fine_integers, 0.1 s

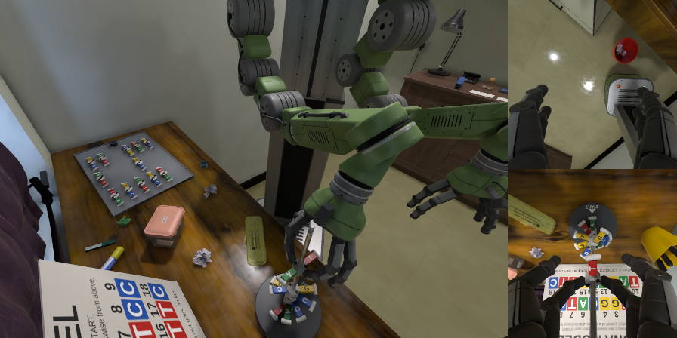R 594 70 185, 31 -23 -92, 59 81 -1, 90, tips 19 -54 147, 18 52 149, -18 18 146, -18 -18 146. L 358 391 156, 0 0 -100, 0 -100 0, 126, tips 18 74 147, 18 -74 147, -18 -74 147, -18 74 147. Base. Camera 840 27 579, -76 -19 -63, -27 96 3
59413,7005,18510,8474,26282,-1810,8996,1867,-5427,14653,1842,5169,14905,-1842,1787,14608,-1842,-1755,14575,35818,39053,15563,31391,3,-33,12610,1843,7401,14657,1842,-7408,14653,-1842,-7409,14653,-1842,7409,14653,0,0,0

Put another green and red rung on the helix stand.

59430,6914,14506,8583,26598,-1636,9027,1866,-5521,14607,1842,5201,14902,-1842,185,14005,-1842,-213,13972,35862,39023,15573,31407,1,-16,12610,1843,7401,14657,1842,-7409,14653,-1842,-7409,14653,-1842,7409,14653,-9,-18,0
